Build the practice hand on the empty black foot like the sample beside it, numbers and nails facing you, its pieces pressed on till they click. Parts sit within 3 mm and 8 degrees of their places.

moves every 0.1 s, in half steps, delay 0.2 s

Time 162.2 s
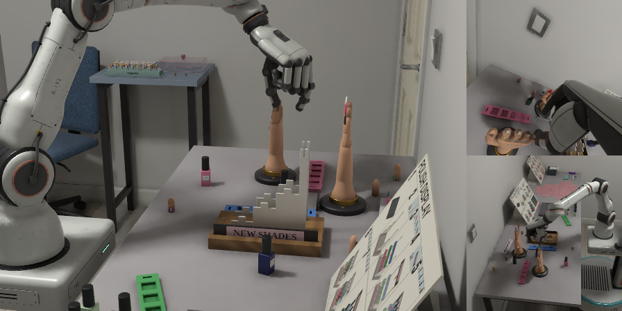C519 R535605637498600503588503453023t520536675i521599678m509561605r486557594l470555585e428538577

R498520498
R496492496492498494500t503495502
R486492491494486494500
R467500482498472494500t501497500
R451508472500456494500t499501499
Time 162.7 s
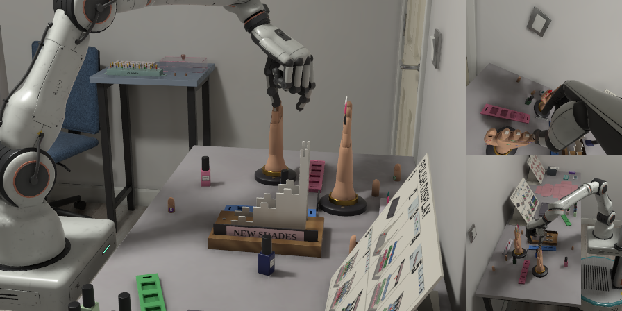C519 R535604637498600501589502454026t523533678i521599678m509561605r486557594l470555585e426537576

R440512467500446496500t498502499
R436516465500440498500
R438518465500440498500
R436520465500440500500
R438522463502440500500
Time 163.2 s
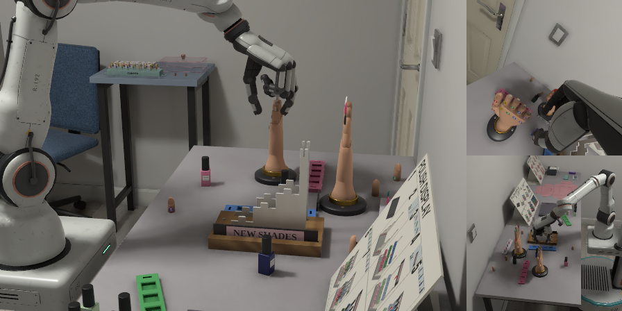C519 R522608629500600499600500498025t521534677i521599678m509561605r486557594l470555585e407528558

R444520467502446500500
R448520468502450502500
R453520472500454502500
R455520472500456502500
R457518472502456502500
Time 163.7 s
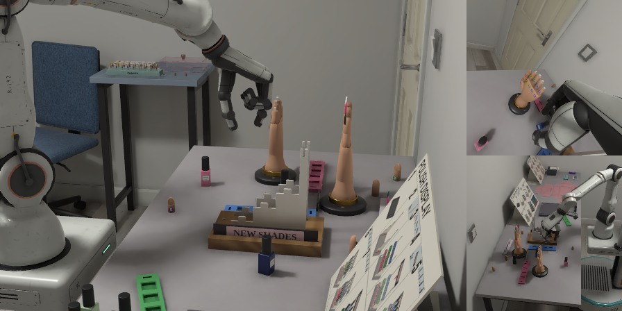C519 R505614620500600499586500551025t521534677i521599678m509561605r486557594l470555585e393526547

R455520472502456502500
R455522472502456502500
R455522472500454502500
R453524470500450502500
R446526469500446502500
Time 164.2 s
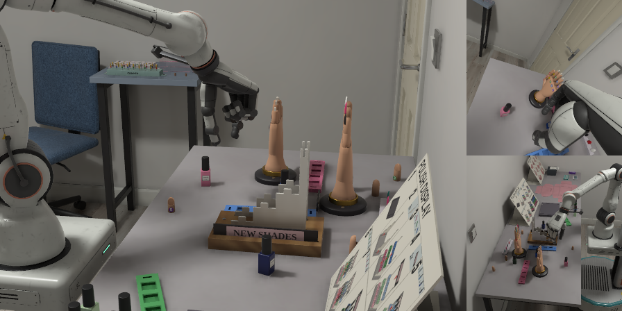C519 R493620613501600499558500581025t521534677i521599678m509561605r486557594l470555585e386527545

R444530465500442502500
R442534463500440502500
R442534465500440504500
R438536463500438504500
R442540463498440504500
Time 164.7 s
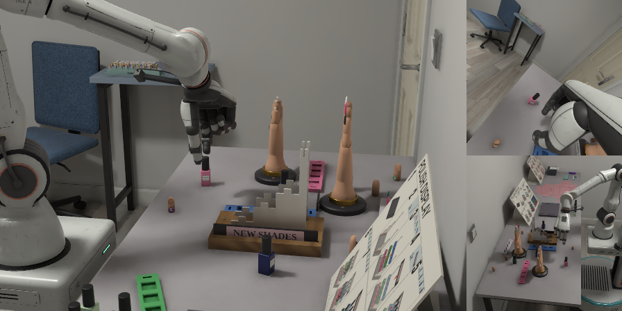C519 R480628605502600500514500599025t521534677i521599678m509561605r486557594l470555585e386527546

R444546465498442504500
R455550472498454504500
R473546483498472504500
R488532491498484504500
R496514496
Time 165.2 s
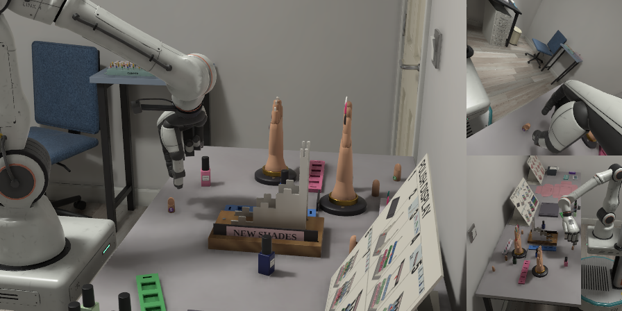C519 R466640597502600500466500594025t521534677i521599678m509562605r486557594l470555585e393526548

R498504498
hold
hold
hold
hold
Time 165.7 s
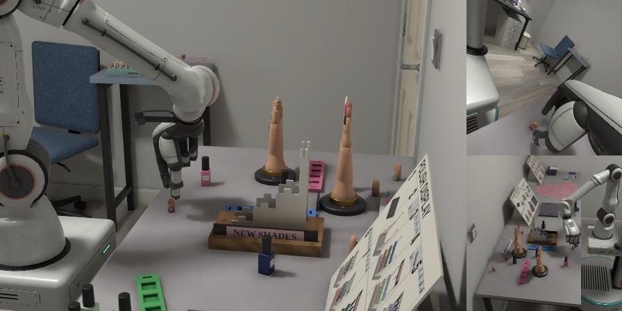C519 R465643596500600499462500592025t521534677i521599678m509561605r486557594l470555585e395526548

hold
hold
R500500500
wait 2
R500520496
R500542494
R500550496
R500542498
R498526500
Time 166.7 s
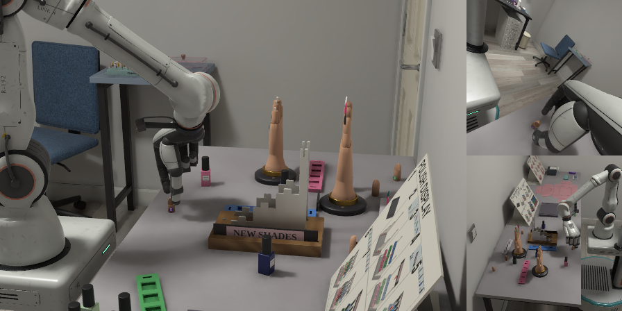C519 R465651596500600499462500592025t521534677i521599678m509562605r486557594l470555585e400526549

R498510498
hold
hold
hold
Rt500506499i500496500
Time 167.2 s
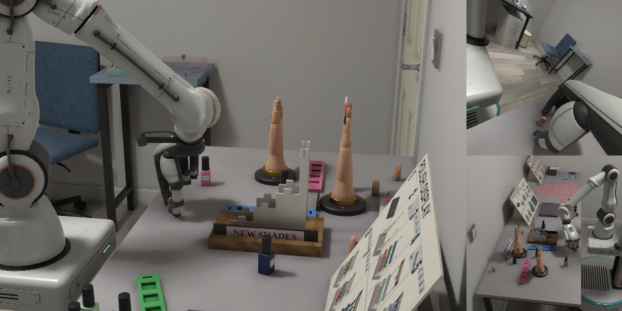C519 R465654596500600499462500592025t521534677i521599678m509561605r486557594l470555585e403527550

R498500500
Ri500496500
Rt500503500i500495500
Ri500495500
Rt500502501i500495500
Rt500503501i500494500
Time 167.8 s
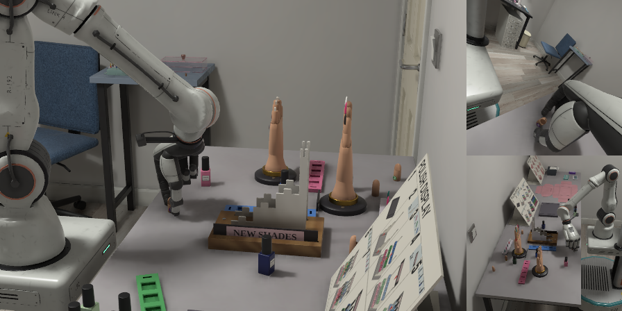C519 R465654596500600500462500592017t521540676i521595678m509561605r486557594l470555585e402527550

Rt500504500i500494500
Rt500506500i501493500
Rt500506500i501493500
Rt500505500i501493500
Rt500505499i501492499
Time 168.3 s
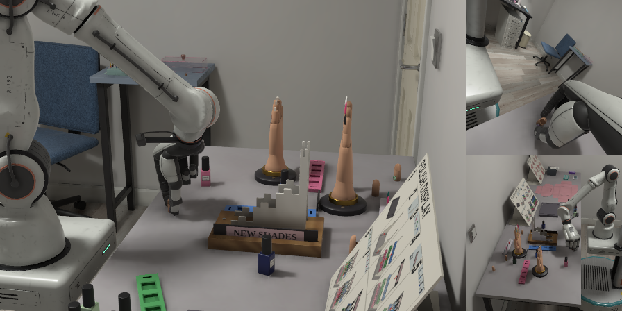C519 R465654596500600500462500592006t521547677i522587679m509562605r486557594l470555585e402527550

Rt500505499i501492499
Rt500502499i501495498
R500500498t500506498i501492497m500500498r500500498l500500498
R500486498t501510497i502489496m500499495r500500496l501500496
R502466500500504500500t501512497r500500496
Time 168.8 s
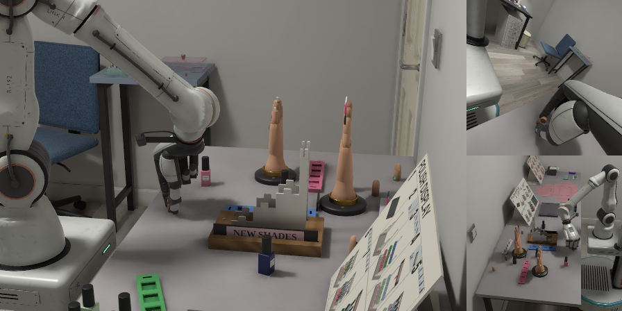C519 R465654596500600500462500592002t521548677i523582678m509562605r486557594l470555584e402527550

R510442508500510500500m500500495r500500496l501501496
R521428515500518500500t502511497m500500495r500500496l501501496
R535422526500530500500t502510497r499500496
R548424534500540500500m500500496r499501496l500501497
R556430539502544500500m500500496r500501496l500501497
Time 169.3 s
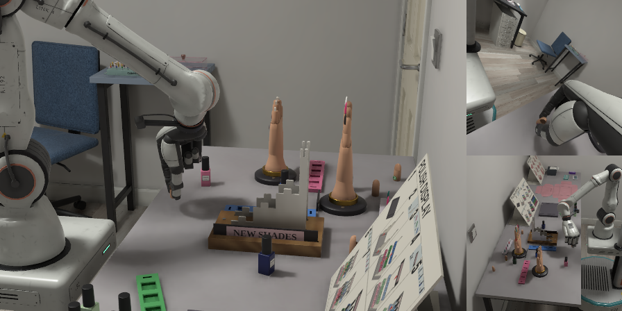C519 R469639599500600499475501597001t521549677i523582678m509561597r486557587l471556578e394526548

R558434541502548500500
R560436543502550500500i501490497m500500496r500501496l500501497
R560438543502550498500
R564438545502552496500t502511497m500501497r499502498l500501498
R564440545502554496500
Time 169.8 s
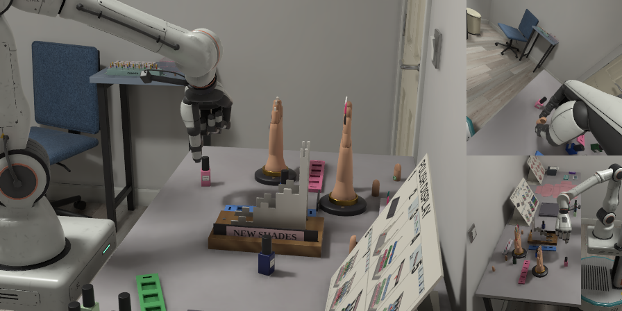C519 R485622611498600499520501598001t521549676i523582678m510562591r486558581l469558573e391526547

R562444545502552498500m500502498r499502499l500501499
R564444547502552498500
R562450545502552496500r500502499
R560456543502552496500
R560462543500550496500
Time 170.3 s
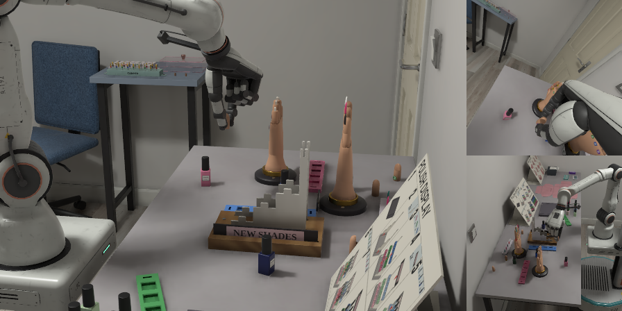C519 R503607623498600500564502577002t521550676i523582678m510564589r486560580l469559572e395526548

R562468545500550496500
R562474545500550496500
R562482543500552498500
R560488541500550498500
R550496534500540496500
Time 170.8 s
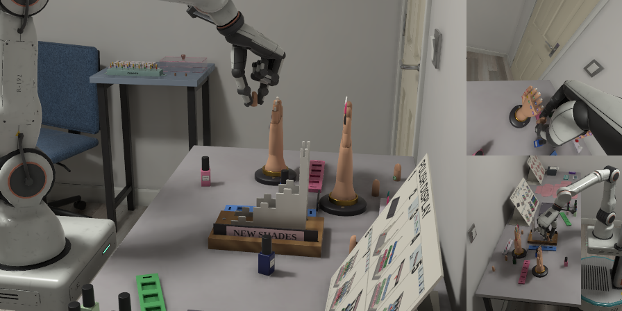C519 R518599634499600500590501544002t521550676i523582678m510564589r486561580l469559572e408528557

R531500521500526496500
R514502509498512498500
R504500502498504498500
R500500500
hold
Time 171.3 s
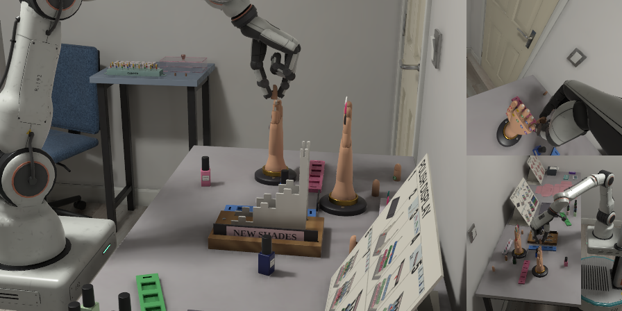C519 R528599641499600500598501519002t521550676i523582678m510564589r486561580l469559572e415530565

hold
R500514496
R502526494
R502526494500502500500
R500516496
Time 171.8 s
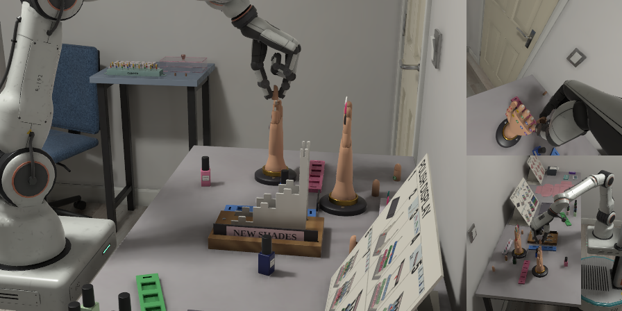C519 R528602641500600499598500518002t521550676i523582678m510564589r486561580l469559572e416530565

R498514498
R498512498
hold
hold
R498494498
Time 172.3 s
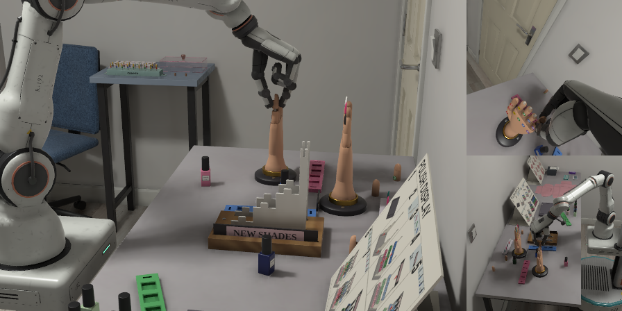C519 R528605641500600499598500517002t522550676i523582678m510564589r486561580l469559572e416530565

R498482498
R498476498
R498474498
R498482498
R500488498
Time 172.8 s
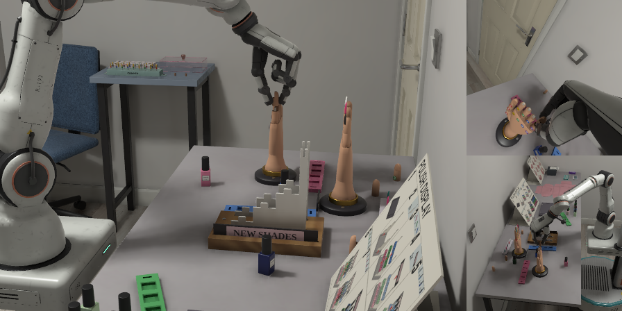C519 R528602641500600499598500517002t522550676i523582678m510564589r486561580l469559572e415530565

hold
hold
hold
R498510494506502498500
R498522492510502496500
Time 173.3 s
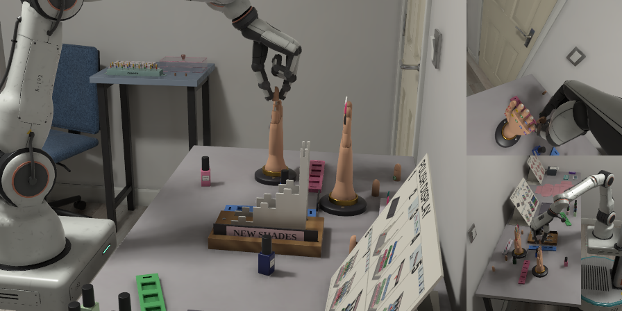C519 R528600641500600499598500517002t522550676i523582678m510564589r486561580l469559572e416530565

R500522492508502496500
R500516496
R500512498502500498500
R498512498
R498512498
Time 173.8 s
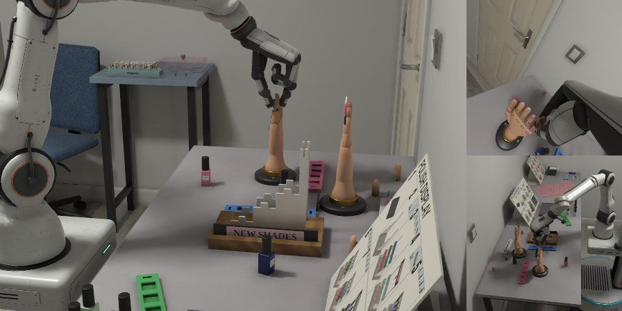C519 R528604640503600504599496516002t522550676i523582678m510564589r486561580l469559572e414529563

hold
hold
hold
R496496498
R496484498
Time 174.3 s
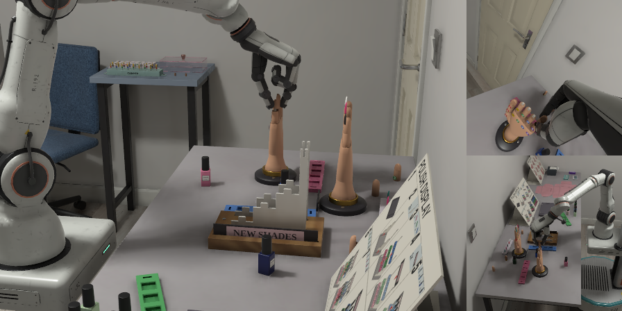C519 R529605640503600505599496516002t522550676i522583679m510564589r486561580l469559572e413529563

R498476498
R500472498
R498482496
R498490498
hold
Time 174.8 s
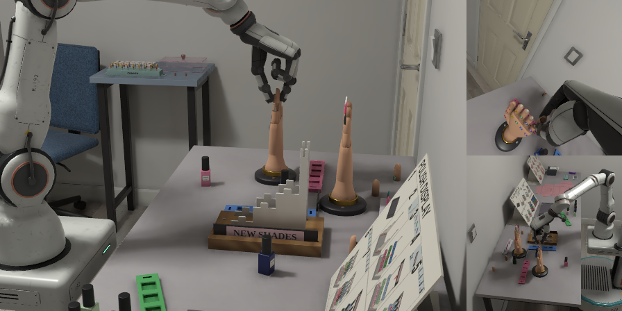C519 R528600640503600505599496516002t522550676i522582678m510564589r486561580l469559572e413529562

hold
hold
R496510498500502494500
R494522496502502490500
R494524498502500492500
R496516498
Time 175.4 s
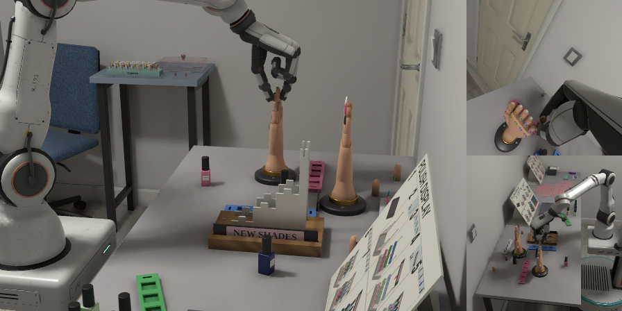C519 R528603640507600505599493515002t522550676i522582678m510564589r486561580l469559572e412529562

R498512498500500498500
R500512498
hold
hold
hold
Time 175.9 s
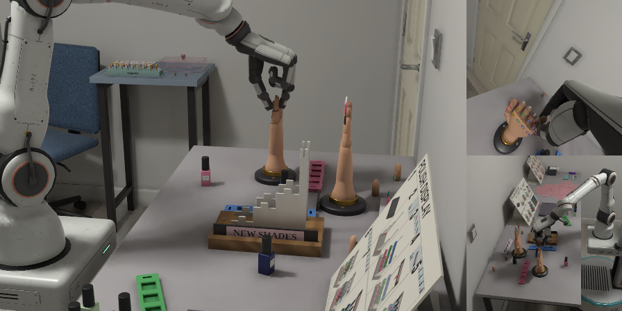C519 R528606640509600505598491516002t523550676i523582678m510564589r486561580l469559572e411529561

Rt500505499i501495499
Rt500499500i500499500
Ri500501500
Rt500499500i500502500
Rt500499500i500503500
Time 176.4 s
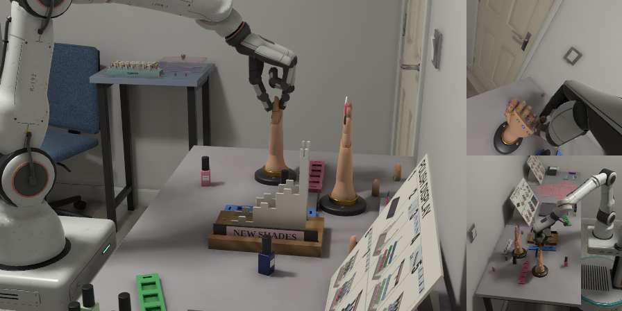C519 R528606640509600505598491515004t523548677i523583679m510564589r486561580l469559572e411529561

Rt500498500i499503500
Rt500491499i499509499m500499506r500497504l501498504
Rt499486499i499513499r500496505l500498504
Rt499489500i499512500m499498511r500498509l501497508
Rt499495500m499500506r500499505l500499505
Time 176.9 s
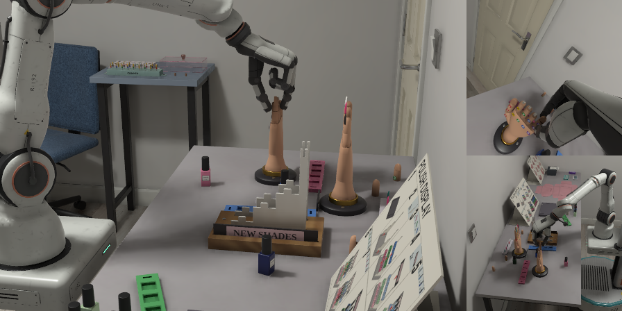C519 R528606640509600505598491515013t522542676i522589678m510563592r486559582l469558574e411529561

Rm499502505r500500504l501499503
Rm500500503r500500503l501500502
R498486498m500500503r500500503l501500502
R498464498498500502500m500500503r500500503l500500502
R504448500498500504500m500500503r500500503l500500503
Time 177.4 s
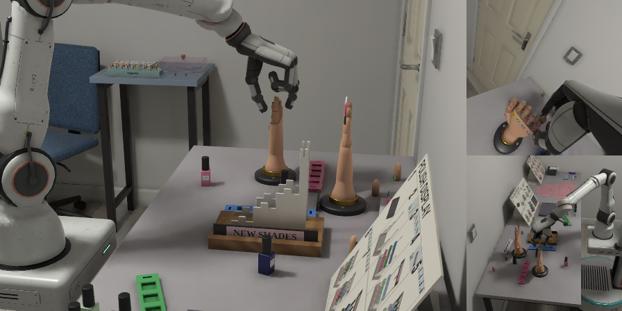C519 R528606640509600505598491515025t521534676i521599678m509562602r486557591l470556581e411529561

R514448503496500506500
R528462507494500508500m500500502
R543482512492500510500
R541500510494500510500m500500501
R520512505
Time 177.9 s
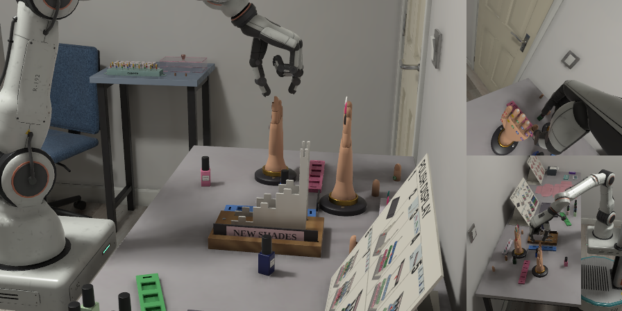C519 R532595641503600501599497515025t521534676i521599678m509562605r486557593l469556584e419531567

R504516498
R498518498
R498530498
R498546498t500500501
R500552496t500499501
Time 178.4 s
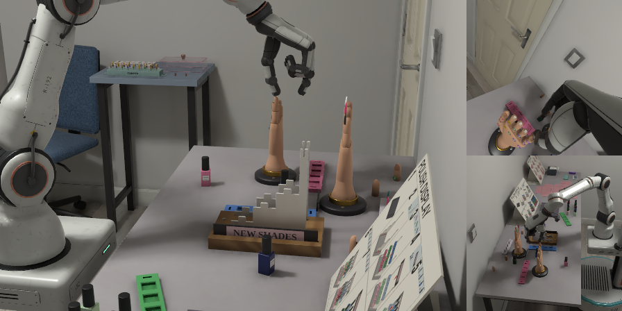C519 R536597642499600500599500515024t522535676i521599678m509562605r486558594l469556584e422533569

hold
Rt501497502
R502550498
Rt501496503
R502532498
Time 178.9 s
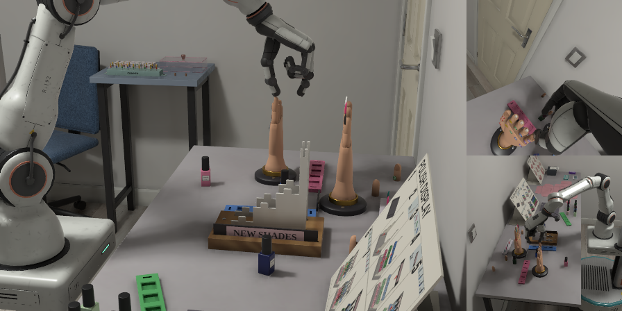C519 R536598642498600501599502516023t521536675i521599678m509562605r486558594l469556584e423533569

R502500496t501495503
R500478496t501495502
R498464498t501495501
R496464498t500501499
R498482498t500502498
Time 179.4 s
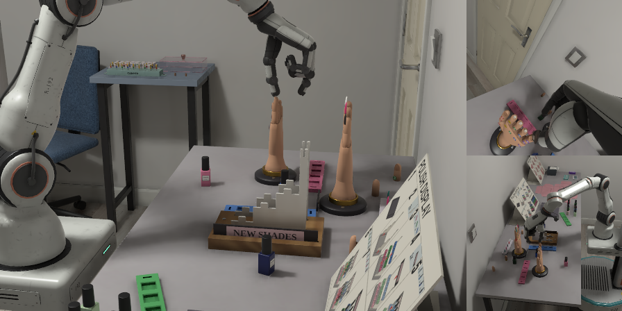C519 R536595642498600499599502515027t522532678i521599678m509562605r486558594l469556584e423533569

hold
hold
hold
B500503500
B500511500
